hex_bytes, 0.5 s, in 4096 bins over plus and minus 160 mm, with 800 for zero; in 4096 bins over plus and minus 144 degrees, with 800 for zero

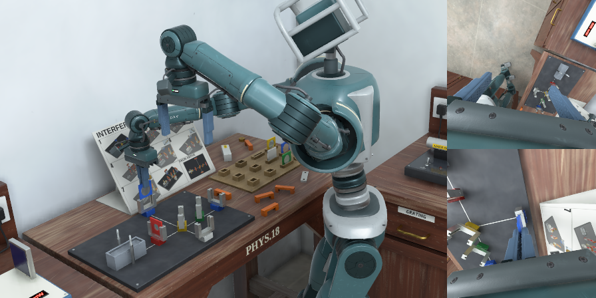R -309 846 1800, 0 100 0, -74 0 68, 4. L -115 495 1298, 0 100 -1, -82 0 57, 110. Base. Camera 1824, -2 38 92, 100 7 0

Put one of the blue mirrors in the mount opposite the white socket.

80880689E800800800FFF800800800800800800000800800800
